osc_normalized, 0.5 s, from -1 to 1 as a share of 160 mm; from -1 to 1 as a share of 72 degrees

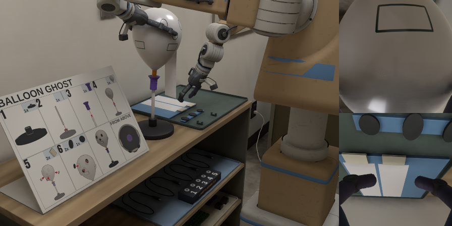R 541 -217 62, 47 1 -88, -2 100 0, 50, tips 0 -33 131, 0 33 132. L 543 -13 359, -1 -86 -52, 100 -2 0, 126, tips 0 91 135, 0 -90 136. Base. Camera -241 1013 560, 53 -77 -36, -82 -57 0

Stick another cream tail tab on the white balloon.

[0.110, -0.022, -0.206, 0.000, 0.003, -0.012, 0.23, 0.000, 0.000, -0.006, 0.000, 0.000, 0.000, 0.000, 0.000, 0.000, 0.000, 0.000, 0.000, -1.00, 0.000, 0.000, 0.000, 0.000, 0.000, 0.000, 0.000, 0.000, 0.000]
